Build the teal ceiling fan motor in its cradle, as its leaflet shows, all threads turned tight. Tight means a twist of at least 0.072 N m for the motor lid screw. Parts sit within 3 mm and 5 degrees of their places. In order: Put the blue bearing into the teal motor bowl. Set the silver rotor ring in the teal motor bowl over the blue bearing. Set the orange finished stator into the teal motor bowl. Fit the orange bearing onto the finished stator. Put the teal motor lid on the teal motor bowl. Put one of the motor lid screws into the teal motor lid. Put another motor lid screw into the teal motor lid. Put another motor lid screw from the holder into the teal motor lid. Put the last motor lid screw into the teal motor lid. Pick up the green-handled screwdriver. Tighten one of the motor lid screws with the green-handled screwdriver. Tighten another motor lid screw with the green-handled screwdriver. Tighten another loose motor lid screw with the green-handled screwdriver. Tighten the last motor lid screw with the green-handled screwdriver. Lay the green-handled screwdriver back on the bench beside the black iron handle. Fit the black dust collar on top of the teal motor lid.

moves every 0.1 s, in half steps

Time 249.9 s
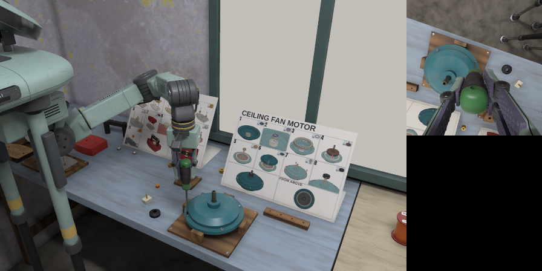C528 R487647460500600500405500532031e452609540

R498502500500624500500e500498500
R498502500502626500500e500500498
R500502500502626500500e499494498
R500502500501622502500
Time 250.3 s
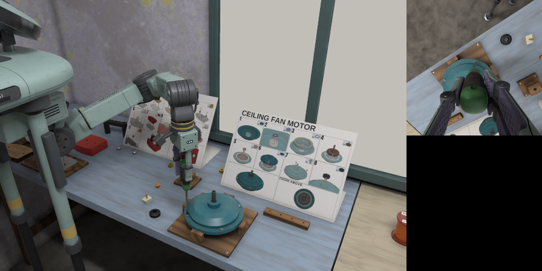C528 R486647460500600500464500593031e452609540

R500502502500624502500e500498500
R500502502500616500500
R500502500500578500500
Re503502497
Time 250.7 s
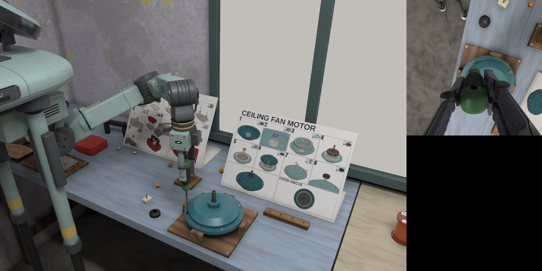C528 R486647460500600500529500596031e453610541

R500502500
hold
R500500500
R500494500502500500500
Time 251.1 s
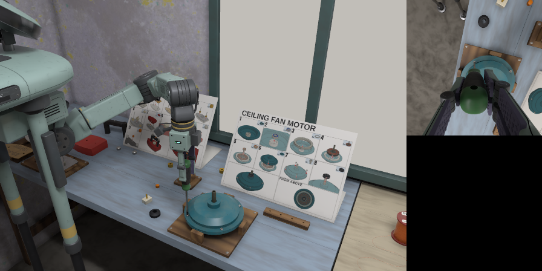C528 R486647460500600500529500596031e452609541

R500488500502492500500
R500488500502452500500
R500494500500406500500
R500498500500382498500
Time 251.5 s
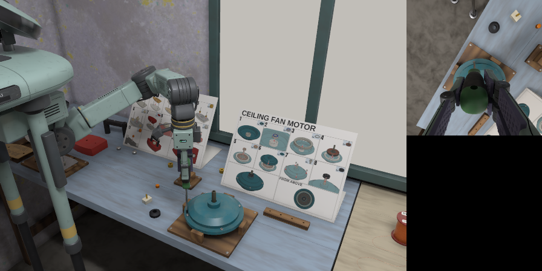C528 R486645460500600500487499599031e451606540

R500500500500376498500
R500500500500374500500e485472500
R500500500498376500500e491488502
R502498500500378500500e496496501
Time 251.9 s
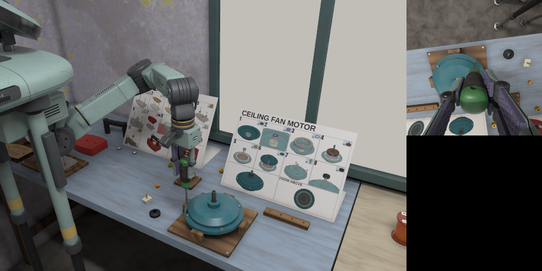C528 R486645460500600500415500553031e448600540

R502498500500378500500e498496500
R500500500500376500500e504506501
R500500500500374498500e500500502
R500500500500376500500e500500500
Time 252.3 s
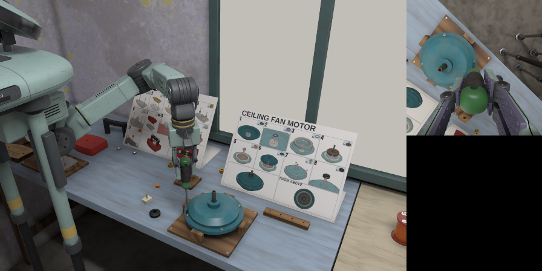C528 R487645460500600500405500469031e448600540

R500498502500376500500e498496501
R500500502500376500500e504508501
R500500500500376500500e498496500
R498500500500378500500e500502500
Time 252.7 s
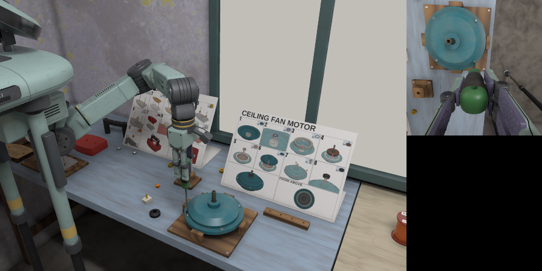C528 R487645460500600500463500407031e448600541

R500498500500376498500e496490499
R498500500500376500500e500500500
R500500500500376500500e500498500
R498500500500376500500e502506499
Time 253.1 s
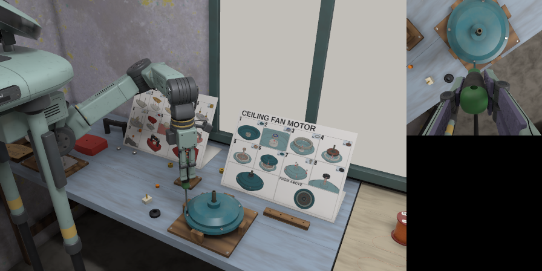C528 R486645460500600500548500412031e448599541

R500498500500376500500e499496498
R500500500500376500500e500500498
R500500500500384500500
R498508500500424500500
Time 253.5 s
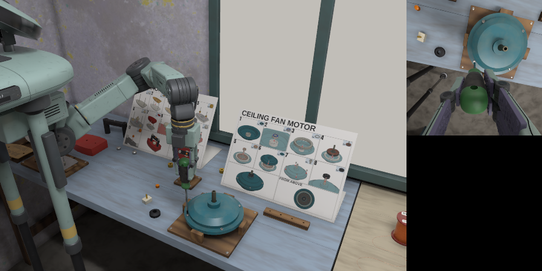C528 R486645460500600500597500476031e447598540

R500512500500478500500
R500512500500544500500e514528503
R500504500500592502500
R500502500500620502500
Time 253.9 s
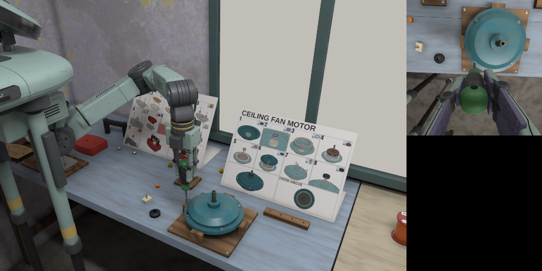C528 R486647460500600500582500443031e449601541

R501502502500626502500e514532502
R500502502500628502500
R500502500500624500500
R500502500500624500500e511522497
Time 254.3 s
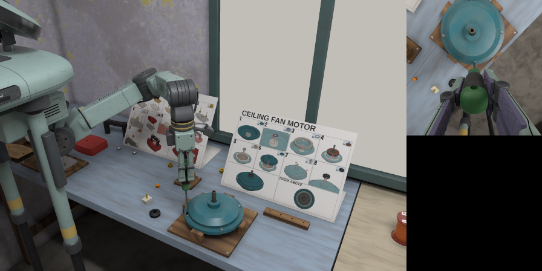C528 R486647460500600500508500400031e452608541

R500502500500624502500e504510499
R500502500500626502500e500500500
R500502500500626502500e498496500
R500502500500624502500
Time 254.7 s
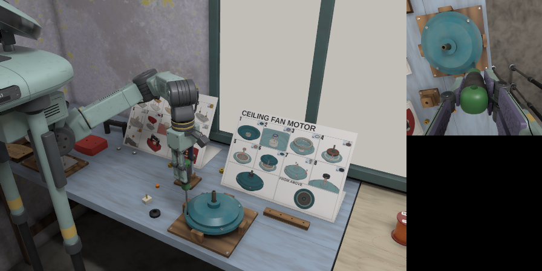C528 R487647460500600500429500430031e452608541

R500502500500624502500e500500498
R500502500500626500500
R500502500502624500500e498494500
R498502500502624500500
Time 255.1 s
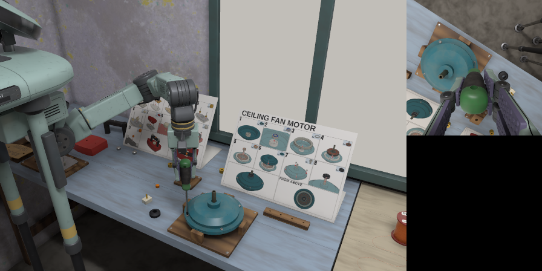C528 R487647460500600500401500511031e452609541

R500502500501624502500e500496498
R500502500501624502500e500498498
R500502500501626502500e500500498
R498502500500622500500e500500498
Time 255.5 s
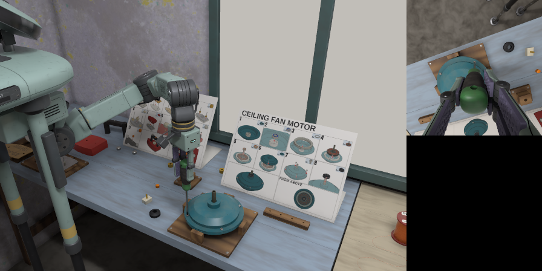C528 R487647460500600500444500583031e452609540

R498502500500622500500
R498502500500624500500e500498498
R500502500502620500500e500498498
R500502500500578500500
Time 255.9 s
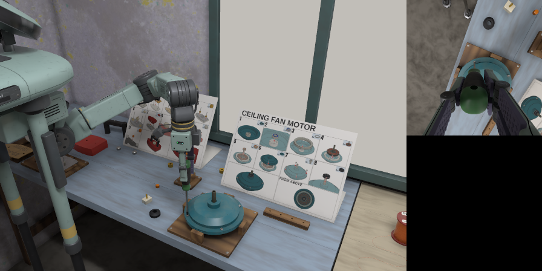C528 R486647460500600500524500597031e452609540

R500502500500532500500
hold
hold
R500494500
R500488500500492500500
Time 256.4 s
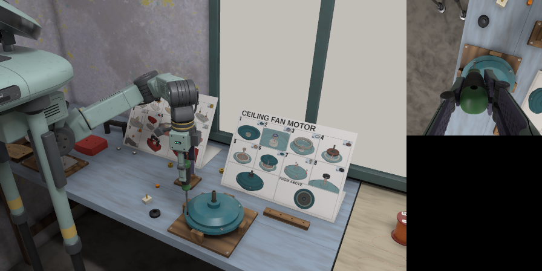C528 R486647460500600500529500596031e453610540

R500488500500452500500
R500494500502408500500
R500498500502380500500
R502500500500374500500
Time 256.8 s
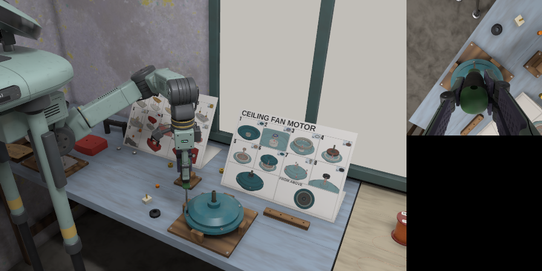C528 R486645460500600501477499597031e451604540

R502500500498374500500
R500498500500374500500e491484502
R500498500500374500500e500500500
R500500500500378500500e502504500
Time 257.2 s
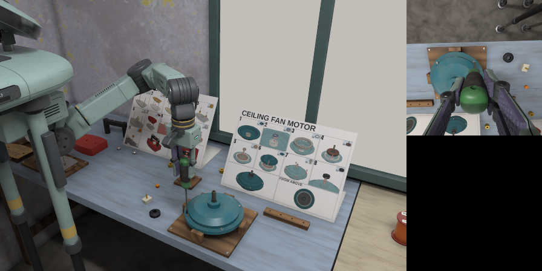C528 R486645460499600500410499544031e448600540

R500500500500374498500e498498500
R500500500500374498500e498498500
R500500500500374500500e498498500
R500500502500378500500e500498500
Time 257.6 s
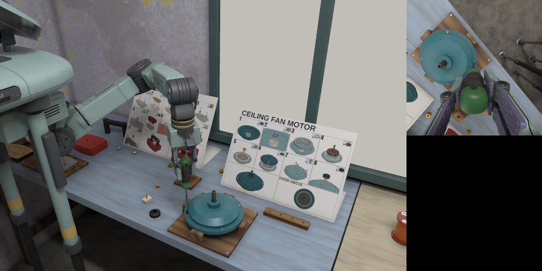C528 R487645460500600500408500460031e448600540

R500500502500374500500e502504500
R500498500500376500500e500498500
R500500500500374500500e500500500
R500498500500374500500e498494500
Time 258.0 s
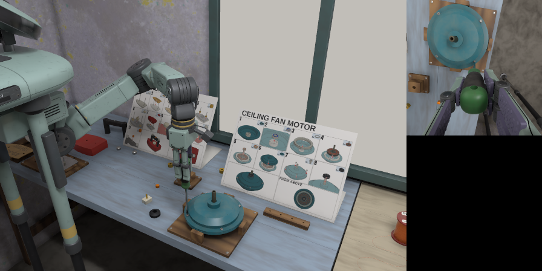C528 R487645460500600500473500404031e448599540

R498500500500376500500e502506500
R500498500500374500500e498496500
R500500500500374500500e502504500
R500500500500376500500e500500500
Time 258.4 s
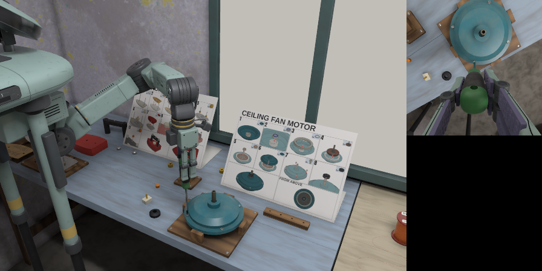C528 R487645460500600500556500417031e448599541

R498500500500374500500e502504500
R500500500502386500500
R498506500500424500500
R500514500500474500500e500502502
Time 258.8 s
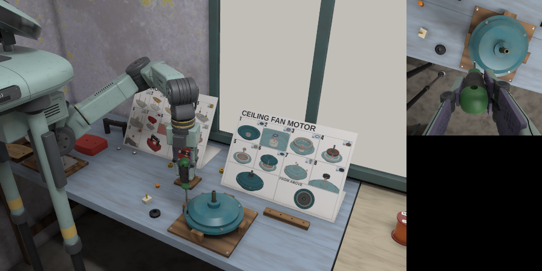C528 R486646460500600500598500478031e447598540

R500512502500538500500e511526505
R502504500500584500500e518536503
R500502500500608500500
R500502500500614502500e510524501
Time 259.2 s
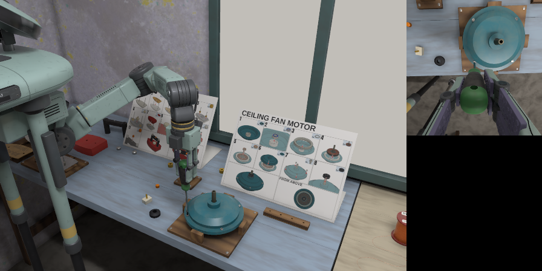C528 R486647460500600500579500438031e450603541

R500502500500616502500
R500502500500616502500
R500502500500614500500
R500502500500616502500e506516501
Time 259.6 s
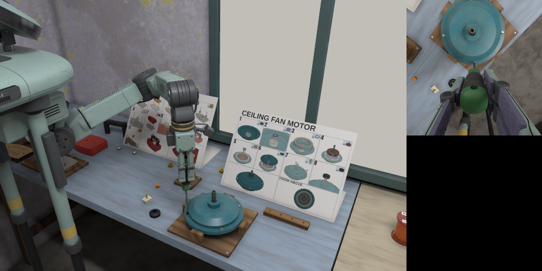C528 R486647460500600500509500400031e452608540

R500502500500612502500
R500502500500614502500e500500500
R500502500500616502500e498496501
R500502500500614502500e500500500
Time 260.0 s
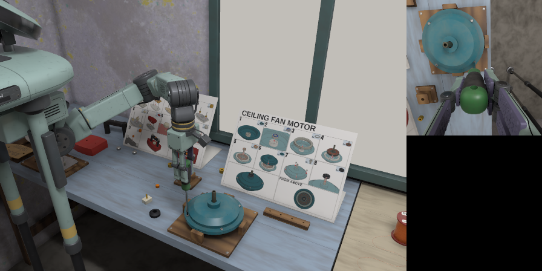C528 R487647460500600500435500424031e452609541

R500502500500612500500e498496500
R500502500500614500500
R500502500500616500500e502504499
R500502500502612500500e500498500
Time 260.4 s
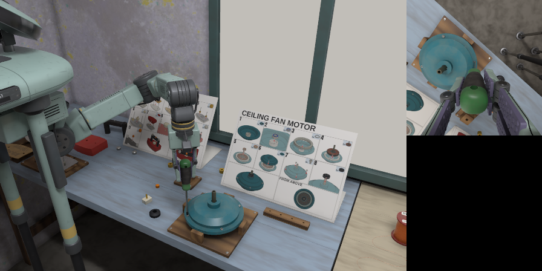C528 R487647460500600500400500494031e452609541

R500502500502612500500e500498498
R500502500502610500500e498494500
R500502500501598502500
R500502500500580500500
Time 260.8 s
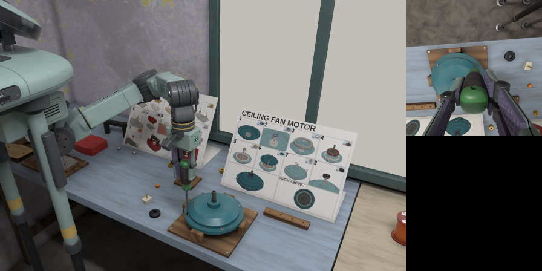C528 R487647460500600500423500564031e452609540

R500502500500546500500
R500502500500518500500
hold
hold
